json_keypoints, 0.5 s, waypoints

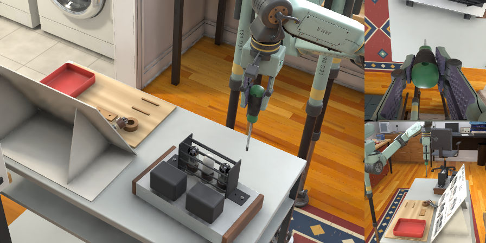R 620 78 231, 0 -1 -100, 1 -100 1, 31. Base. Camera 1631 356 1037, -69 -32 -65, -45 89 4
{"arm": {"points": [620.1, 79.3, 350.8, 619.3, 103.9, 230.6, 619.8, 52.8, 231.0]}, "base": [0.0, 0.0, 0.000]}

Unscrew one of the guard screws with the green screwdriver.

{"arm": {"points": [671.1, 98.5, 362.3, 689.3, 106.4, 242.4, 653.9, 90.6, 242.2]}, "base": [0.0, 0.2, 0.000]}
